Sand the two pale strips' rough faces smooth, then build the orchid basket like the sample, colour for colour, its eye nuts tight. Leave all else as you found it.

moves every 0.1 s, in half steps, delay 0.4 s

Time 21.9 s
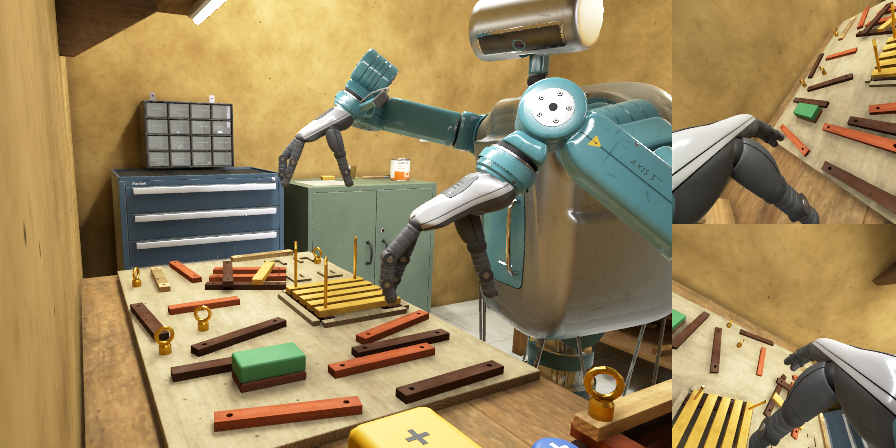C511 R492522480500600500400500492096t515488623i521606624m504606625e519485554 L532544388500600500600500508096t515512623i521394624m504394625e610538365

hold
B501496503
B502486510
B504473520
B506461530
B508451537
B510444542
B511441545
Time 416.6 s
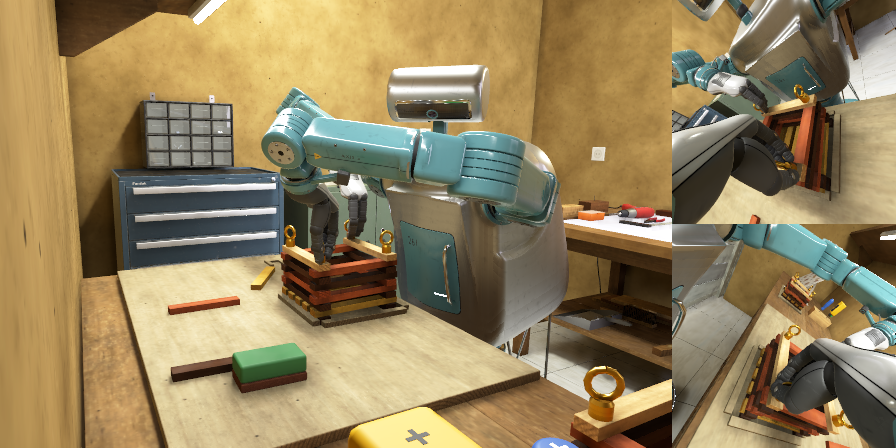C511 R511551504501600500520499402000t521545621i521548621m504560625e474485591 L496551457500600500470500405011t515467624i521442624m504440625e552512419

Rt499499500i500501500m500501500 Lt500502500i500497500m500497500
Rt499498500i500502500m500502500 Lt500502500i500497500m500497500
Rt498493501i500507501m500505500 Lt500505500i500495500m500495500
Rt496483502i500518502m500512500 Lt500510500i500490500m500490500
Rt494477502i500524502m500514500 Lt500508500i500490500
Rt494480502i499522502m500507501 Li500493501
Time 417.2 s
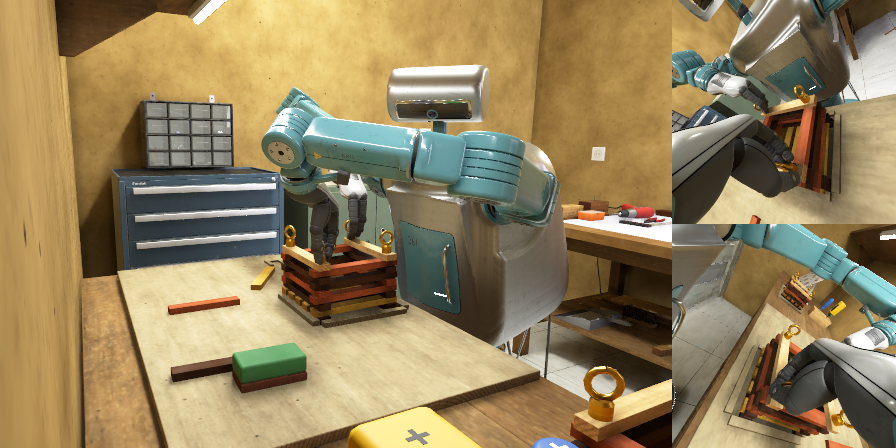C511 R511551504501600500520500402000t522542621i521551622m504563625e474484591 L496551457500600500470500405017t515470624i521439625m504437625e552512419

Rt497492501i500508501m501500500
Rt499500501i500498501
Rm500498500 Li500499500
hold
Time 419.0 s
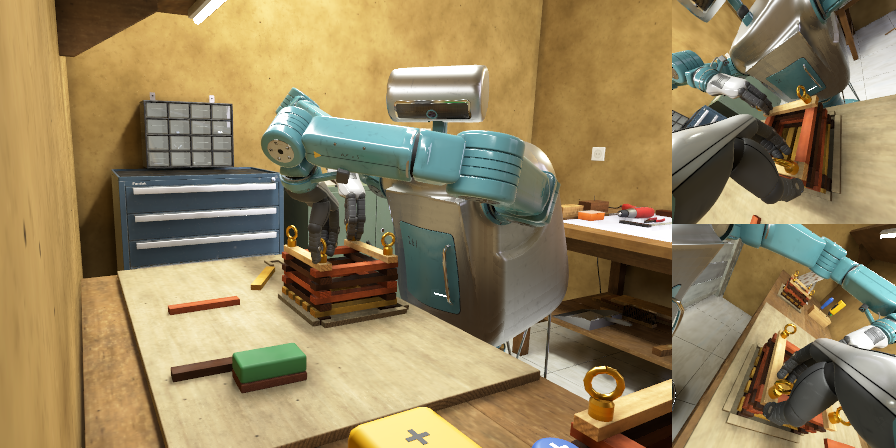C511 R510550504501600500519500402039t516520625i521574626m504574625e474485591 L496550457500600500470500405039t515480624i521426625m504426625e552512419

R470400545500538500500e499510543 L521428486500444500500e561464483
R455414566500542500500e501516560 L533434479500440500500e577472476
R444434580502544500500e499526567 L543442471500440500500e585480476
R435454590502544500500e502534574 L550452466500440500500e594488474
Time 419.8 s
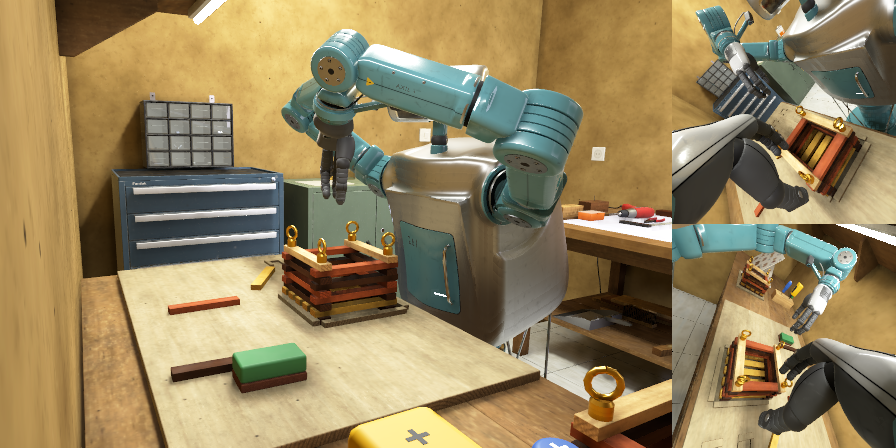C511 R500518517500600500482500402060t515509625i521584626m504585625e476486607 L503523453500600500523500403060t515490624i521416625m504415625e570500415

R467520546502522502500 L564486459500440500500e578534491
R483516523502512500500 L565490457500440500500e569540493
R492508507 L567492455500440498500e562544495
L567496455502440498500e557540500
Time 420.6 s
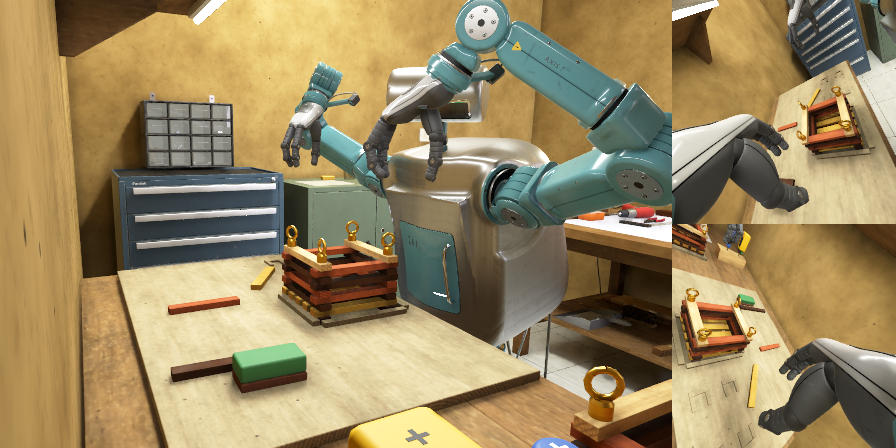C511 R482516543500600500445500416060t515509625i521584626m504585625e479498629 L530514435500600500590500457060t515490624i521416625m504415625e605509410

hold
hold
hold
L500500500
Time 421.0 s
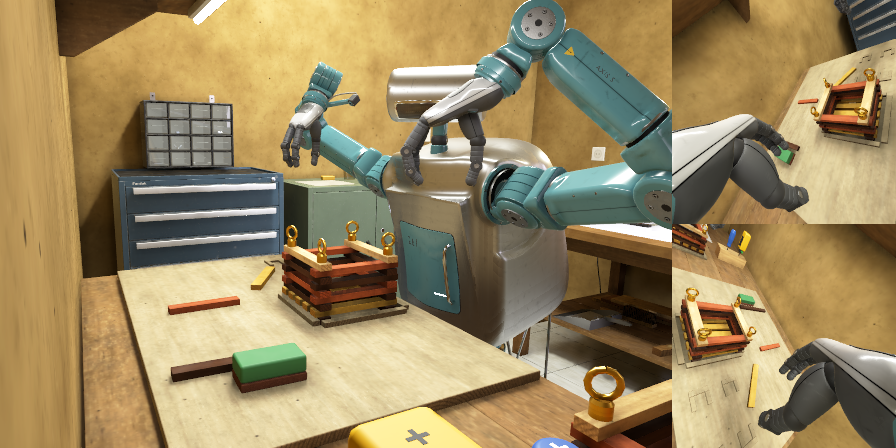C511 R482516543500600501445500416060t515509625i521584626m504585625e479497628 L541516428499600500600501495060t515490624i521416625m504415625e616516411

hold
hold
hold
hold
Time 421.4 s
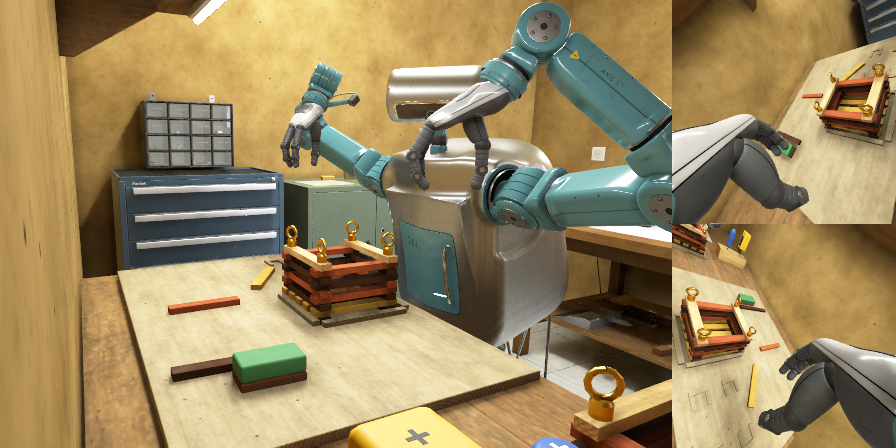C511 R482516543500600501445500416060t515509625i521584626m504585625e479498628 L542516427500600500600500499060t515490624i521416625m504415625e616517411

hold
hold
hold
hold
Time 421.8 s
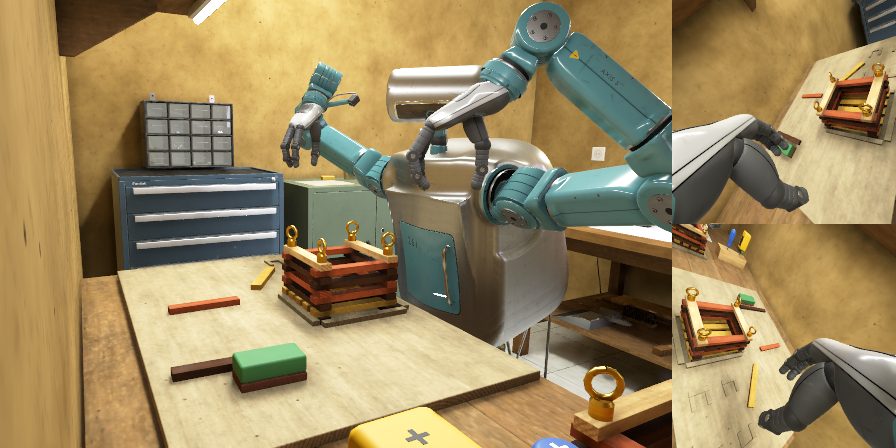C511 R482516543500600501445500416060t515509625i521584626m504585625e479498628 L542516427500600500600500499060t515490624i521416625m504415625e616517411

hold
hold
hold
hold
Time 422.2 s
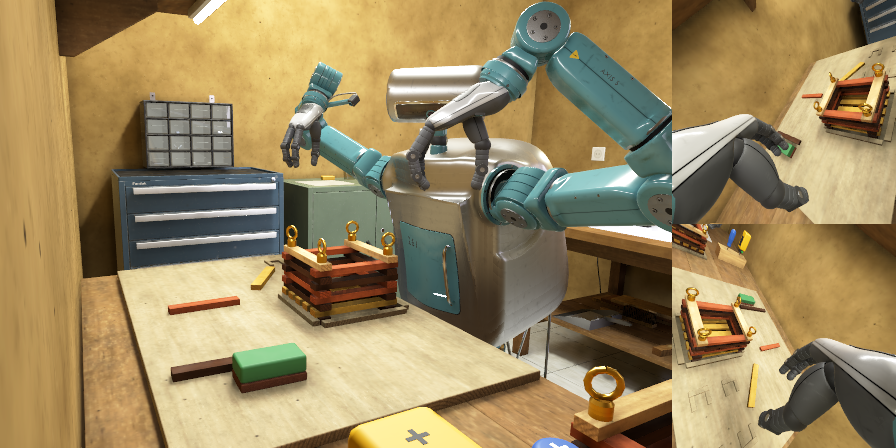C511 R482516543500600501445500416060t515509625i521584626m504585625e479498628 L542516427500600500600500499060t515490624i521416625m504415625e616517411

done
